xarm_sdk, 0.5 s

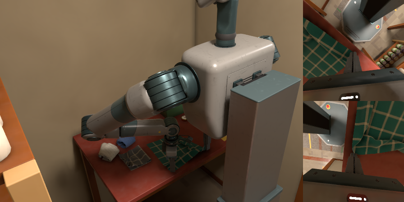R 276 -166 17, 0 0 -100, 100 -1 0, 2. L 264 79 16, 0 0 -100, -76 65 0, 1. Base. Camera -520 660 980, 73 -46 -50, -56 -82 -7
right.set_servo_cartesian([275.5, -166.2, 17.3, -180.0, -0.1, 89.5])
right.set_gripper_position(12)
left.set_servo_cartesian([264.2, 78.6, 15.9, -180.0, 0.0, -130.3])
left.set_gripper_position(9)
base.move(0.0, 0.0, 0.0)

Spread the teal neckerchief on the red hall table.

right.set_servo_cartesian([267.6, -166.3, 16.4, -180.0, -0.1, 89.6])
right.set_gripper_position(151)
left.set_servo_cartesian([264.3, 78.7, 15.3, -180.0, 0.0, -130.3])
left.set_gripper_position(0)
